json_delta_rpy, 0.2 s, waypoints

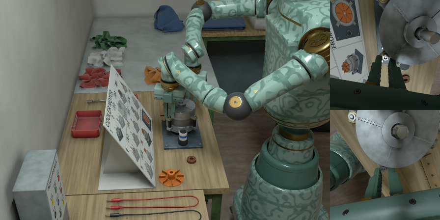R 438 -31 118, -1 1 -100, 96 -27 -1, 14. L 536 78 119, 1 -1 -100, -96 27 -1, 14. Base. Camera 634 1358 946, -5 -84 -53, -100 7 -1

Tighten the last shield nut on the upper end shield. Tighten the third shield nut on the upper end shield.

{"right": {"position": {"x": -0.9, "y": 0.1, "z": 0.2}, "rotation": {"roll": 0.0, "pitch": -0.3, "yaw": -2.2}}, "left": {"position": {"x": 0.2, "y": -0.6, "z": -0.3}, "rotation": {"roll": 0.3, "pitch": 0.0, "yaw": -2.4}}, "base": {"forward": -0.1, "left": -0.1, "turn_left": 0.0}}
